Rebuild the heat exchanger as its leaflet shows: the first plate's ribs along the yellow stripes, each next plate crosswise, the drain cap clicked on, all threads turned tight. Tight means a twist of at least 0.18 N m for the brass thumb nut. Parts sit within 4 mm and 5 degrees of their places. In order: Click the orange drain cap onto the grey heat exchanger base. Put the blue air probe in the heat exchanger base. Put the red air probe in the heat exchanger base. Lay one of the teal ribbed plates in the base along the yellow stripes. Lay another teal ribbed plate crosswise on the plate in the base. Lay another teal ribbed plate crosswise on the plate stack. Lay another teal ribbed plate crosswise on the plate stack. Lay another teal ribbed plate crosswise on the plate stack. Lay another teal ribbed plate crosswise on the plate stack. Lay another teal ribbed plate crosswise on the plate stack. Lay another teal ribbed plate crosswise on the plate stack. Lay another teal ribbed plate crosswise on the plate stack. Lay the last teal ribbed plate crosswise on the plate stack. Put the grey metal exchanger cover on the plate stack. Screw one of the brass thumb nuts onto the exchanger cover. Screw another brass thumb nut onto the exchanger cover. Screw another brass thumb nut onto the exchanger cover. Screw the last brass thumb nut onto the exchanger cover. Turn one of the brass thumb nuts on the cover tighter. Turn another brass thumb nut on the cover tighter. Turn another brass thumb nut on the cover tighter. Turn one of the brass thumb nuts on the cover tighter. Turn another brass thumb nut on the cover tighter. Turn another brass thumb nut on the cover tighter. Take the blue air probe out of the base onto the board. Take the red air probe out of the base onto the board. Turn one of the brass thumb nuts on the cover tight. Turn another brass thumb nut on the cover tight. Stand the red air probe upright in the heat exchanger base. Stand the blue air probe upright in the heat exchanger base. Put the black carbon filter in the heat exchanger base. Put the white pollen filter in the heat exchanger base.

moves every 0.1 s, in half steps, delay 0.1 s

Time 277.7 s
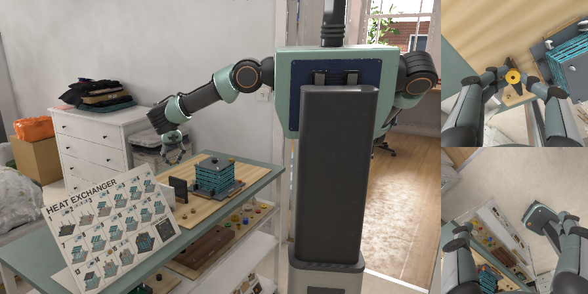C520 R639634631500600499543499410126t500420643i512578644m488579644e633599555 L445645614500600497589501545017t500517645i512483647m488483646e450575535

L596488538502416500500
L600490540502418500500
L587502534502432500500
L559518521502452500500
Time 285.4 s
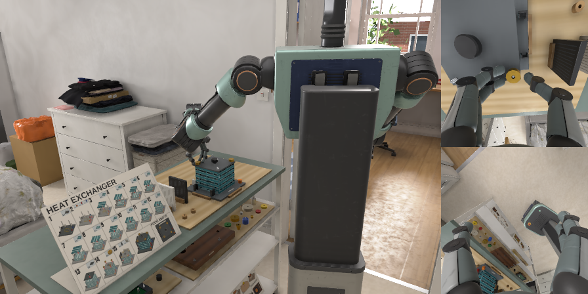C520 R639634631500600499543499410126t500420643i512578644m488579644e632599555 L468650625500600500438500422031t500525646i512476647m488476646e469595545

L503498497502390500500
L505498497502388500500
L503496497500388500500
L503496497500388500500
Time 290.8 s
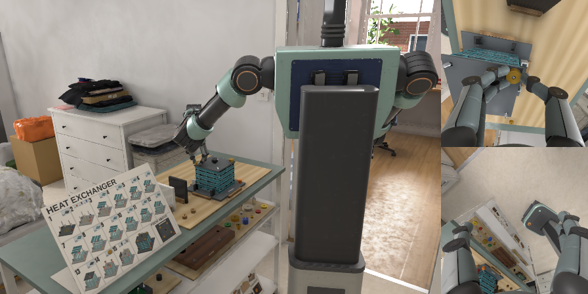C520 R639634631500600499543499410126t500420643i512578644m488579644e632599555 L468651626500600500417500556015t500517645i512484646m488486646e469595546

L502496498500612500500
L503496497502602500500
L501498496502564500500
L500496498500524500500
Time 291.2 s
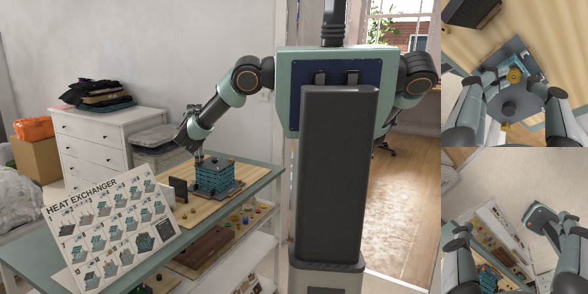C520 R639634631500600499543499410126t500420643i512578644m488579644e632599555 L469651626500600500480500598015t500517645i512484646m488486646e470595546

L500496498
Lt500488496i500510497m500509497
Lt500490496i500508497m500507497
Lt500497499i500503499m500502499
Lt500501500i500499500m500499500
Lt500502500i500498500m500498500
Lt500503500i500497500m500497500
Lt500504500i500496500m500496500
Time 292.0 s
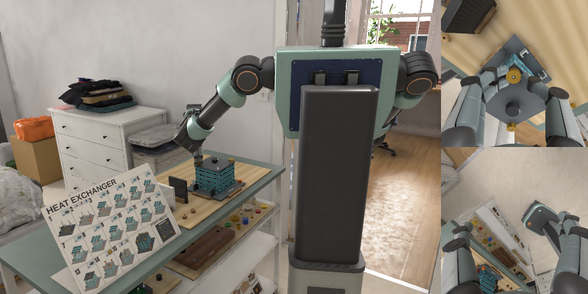C520 R639634631500600499543499410126t500420643i512578644m488579644e632599555 L469651626500600500484500599019t500519645i512482647m488484647e470595546

Lt500507500i500493500m500490500
Lm500490500
L503498497m500494500
hold
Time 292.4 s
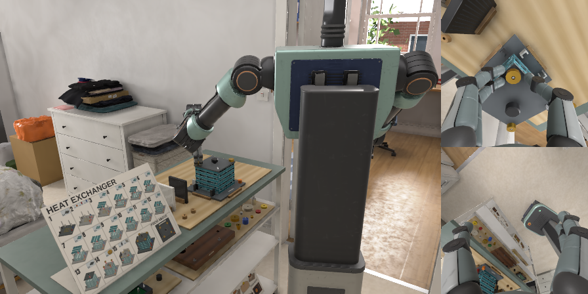C520 R639634631500600499543499410126t500420643i512578644m488579644e632599555 L468651626500600500484500599033t500526645i512476647m488475647e470595546

L503496497
L503486497m500501500
L501474496
L501460496
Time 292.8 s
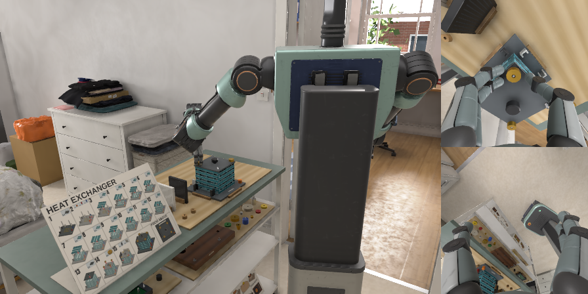C520 R639634631500600499543499410126t500420643i512578644m488579644e632599555 L469650626500600500484500599035t500526645i512475647m488474647e469595546

L502452498
L502446498
L500448498
L501468496
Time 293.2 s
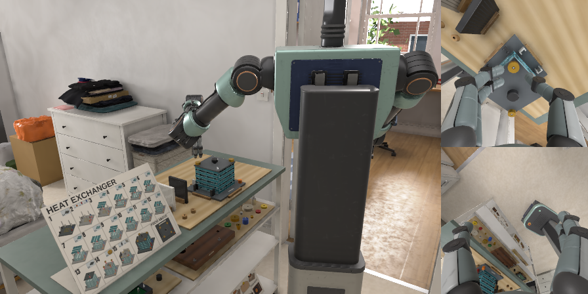C520 R639634631500600499543499410126t500420643i512578644m488579644e632599555 L469640626500600500484500599035t500526645i512475647m488475647e466591547

L503486497
hold
hold
hold
B505498502
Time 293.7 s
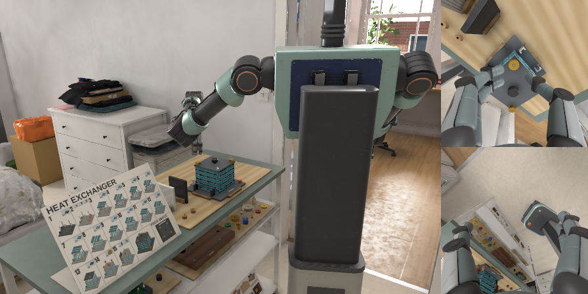C520 R639634631500600499543499410126t500420643i512578644m488579644e632599555 L469637626500600500484500599035t500526645i512475647m488475647e465590547

B513494506
B523490511
B531486515
B538483518
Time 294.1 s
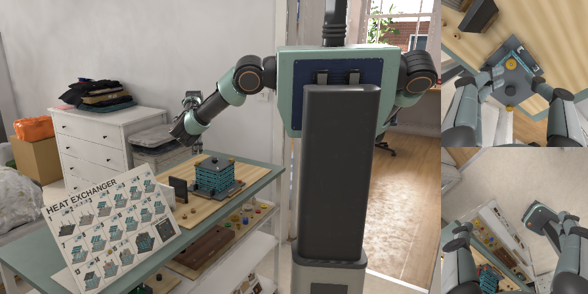C520 R639634637501600500545499411126t500420643i512578644m488579644e634599561 L469637629500600500482500598035t500526645i512475647m488475647e467590550

B546479522
B552478525
B556476527
B557475527
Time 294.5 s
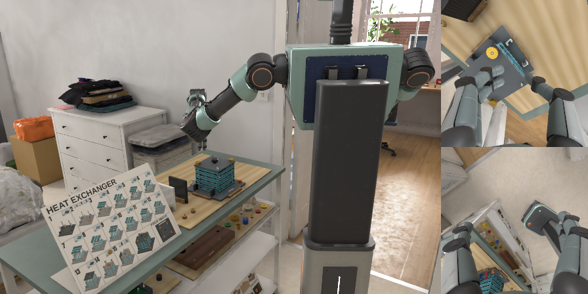C520 R642634662500600499551499414126t500420643i512578644m488579644e641598583 L472637641500600500475500597035t500526645i512475647m488475647e475590561

B559474529
B559475529
B558476528
B555476526
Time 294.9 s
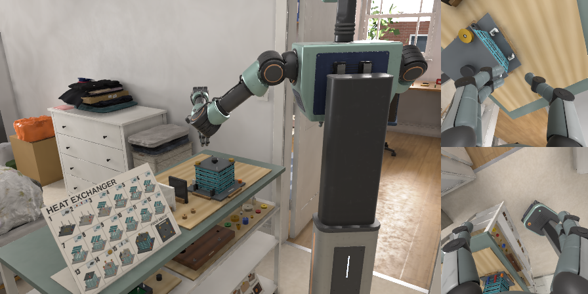C520 R641634691500600499559499419126t500420643i512578644m488579644e647599611 L474637656500600500467500594035t500526645i512475647m488475647e483590575

B550478524
B544481522
L501496494 B536484518
B528487514
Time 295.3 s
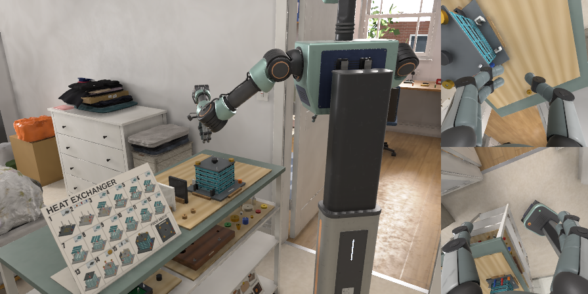C520 R639635715500600499564499423126t500420643i512578644m488579644e650599637 L475637669500600500460500592035t500526645i512475647m488475647e489590589

B520491510
B511495505
hold
hold
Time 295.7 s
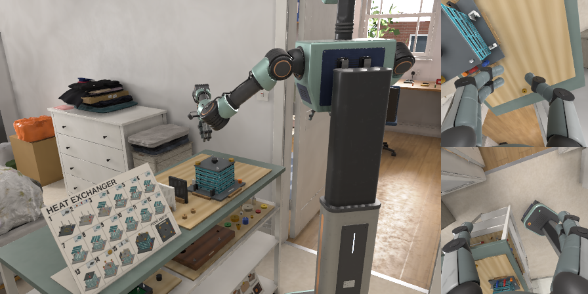C520 R638634723501600499566499425126t500420643i512578644m488579644e651599648 L475637673500600500458500591035t500526645i512475647m488475647e492589594

hold
hold
hold
hold
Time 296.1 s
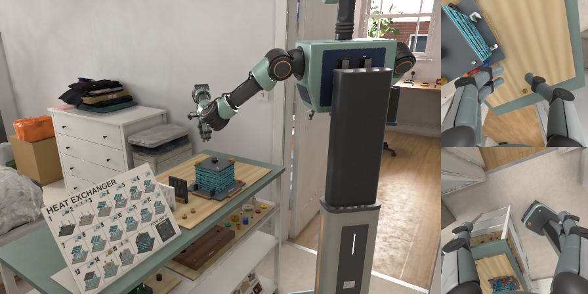C520 R637634722501600500566499425126t500420643i512578644m488579644e651599648 L474637671500600500458500591035t500526645i512475647m488475647e492590595

hold
hold
hold
hold
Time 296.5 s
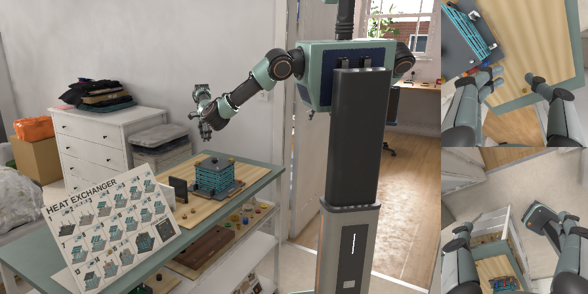C520 R638634723501600499566499425126t500420643i512578644m488579644e651599648 L475637672500600500458500591035t500526645i512475647m488475647e492590595

L521506515500468500500
L542516534500434500500
L548524541500418500500
L547526539500412500500
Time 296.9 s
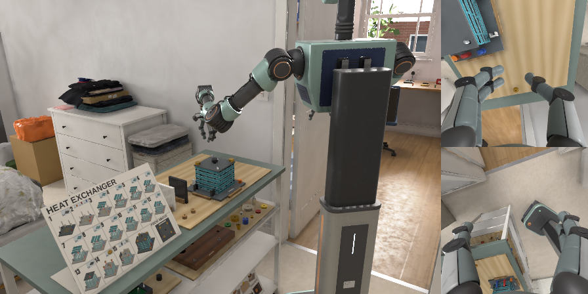C520 R637634722501600499566499425126t500420643i512578644m488579644e651599648 L480640677501600500432500573035t500526645i512475647m488475647e496593599

L542526534500412500500
L538526531500412500500
L538526531500410500500
L540526531500410502500
